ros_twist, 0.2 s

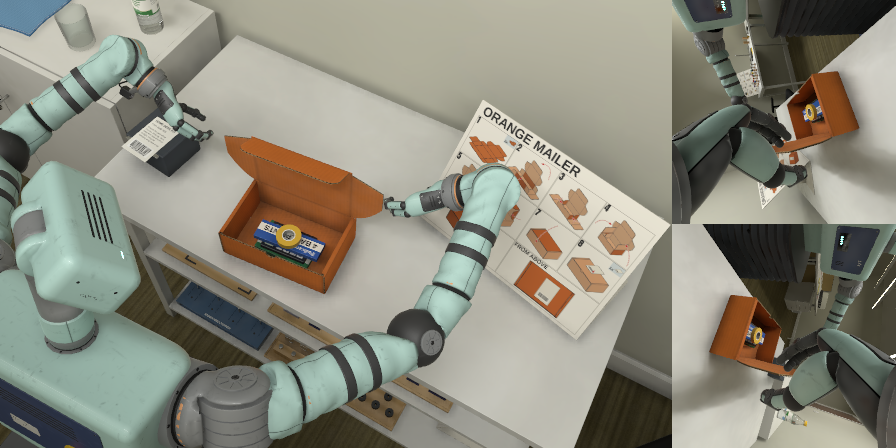R 617 -272 961, 45 54 -71, -77 64 0, 37, tips 13 15 104, 18 64 106, 3 64 106. L 599 172 961, 49 -51 -70, 72 69 0, 36, tips 13 -15 104, 18 -63 105, 3 -64 105. Base. Camera -96 -485 1989, 49 25 -84, 45 -89 0

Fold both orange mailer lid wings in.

right_twist: {linear: {x: -0.002, y: 0.028, z: -0.011}, angular: {x: 0.00, y: 0.00, z: 0.04}}
right_gripper: {position: 0.036}
right_thumb: {thumb_x: 0.000, thumb_y: 0.010, thumb_z: 0.000}
right_index: {index_x: 0.000, index_y: -0.014, index_z: 0.003}
right_middle: {middle_x: 0.000, middle_y: -0.011, middle_z: 0.003}
left_twist: {linear: {x: 0.001, y: -0.024, z: -0.012}, angular: {x: 0.01, y: 0.01, z: -0.05}}
left_gripper: {position: 0.036}
left_thumb: {thumb_x: 0.000, thumb_y: -0.008, thumb_z: 0.000}
left_index: {index_x: 0.000, index_y: 0.008, index_z: 0.000}
left_middle: {middle_x: 0.000, middle_y: 0.008, middle_z: 0.000}
cmd_vel: {linear: {x: 0.000, y: 0.000}, angular: {z: 0.00}}
